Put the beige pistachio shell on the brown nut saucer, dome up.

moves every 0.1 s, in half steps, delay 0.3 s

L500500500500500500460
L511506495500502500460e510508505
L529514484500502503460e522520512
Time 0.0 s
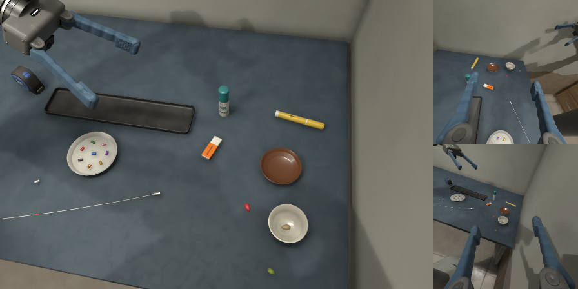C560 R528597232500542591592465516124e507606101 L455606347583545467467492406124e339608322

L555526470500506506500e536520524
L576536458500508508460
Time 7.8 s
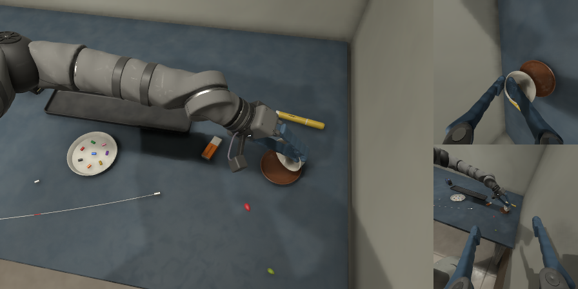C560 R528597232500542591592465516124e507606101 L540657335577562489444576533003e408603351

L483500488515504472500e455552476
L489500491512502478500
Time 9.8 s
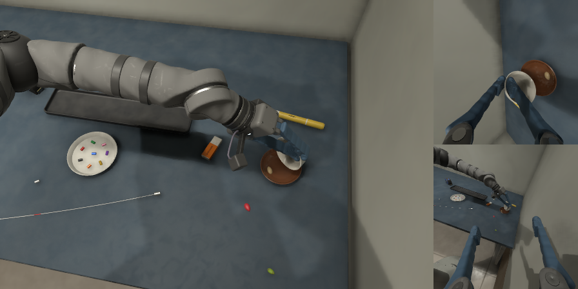C560 R528597232500542591592465516124e507606101 L541656335573567489437573526003e412602351

L509500478471474530500
L506502472470474529500
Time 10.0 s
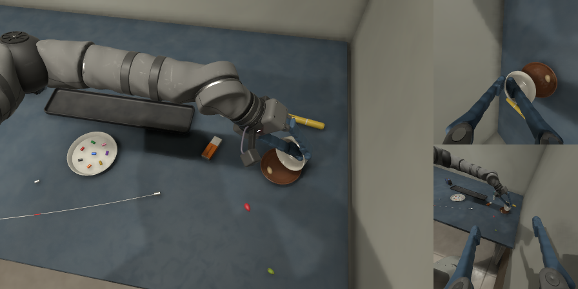C560 R528597232500542591592465516124e507606101 L542656335568573489429569516003e416602351

L504502469468474527500
L502502465470474526500
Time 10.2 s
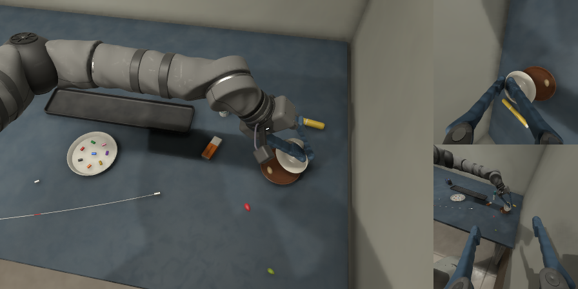C560 R528597232500542591592465516124e507606101 L543656334564576489424565508003e419602350

L500504462468474525500
L498508458467476523500
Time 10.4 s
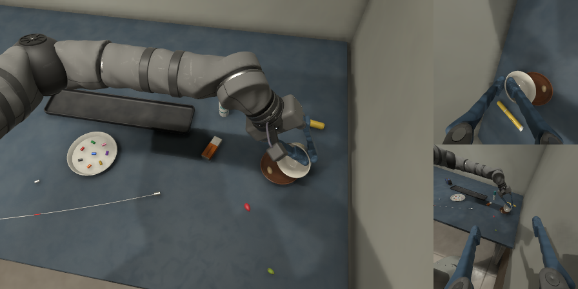C560 R528597232500542591592465516124e507606101 L544656332558580486419558497003e423603349

L496514457467476523500
L494518456465476522500
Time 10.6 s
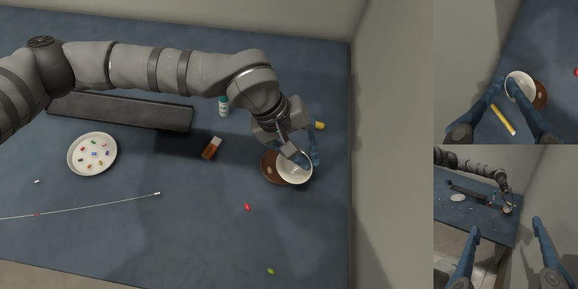C560 R528597232500542591592465516124e507606101 L544656329552584482415549483003e428603348

L494522456464474520500
L491524456464474517500
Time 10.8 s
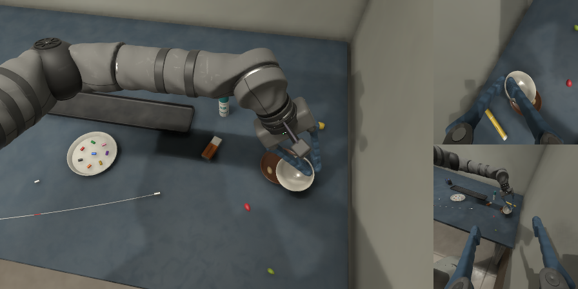C560 R528597232500542591592465516124e507606101 L544657326549585479414543475003e429603347

L490522457463474516500
L486520459461474515500
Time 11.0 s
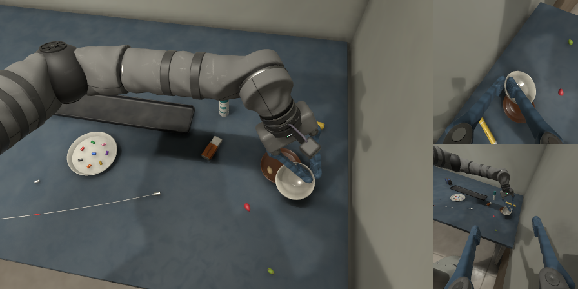C560 R528597232500542591592465516124e507606101 L544659322544585473413533463003e432605346

L487518463461474515500
L485520464461474512500
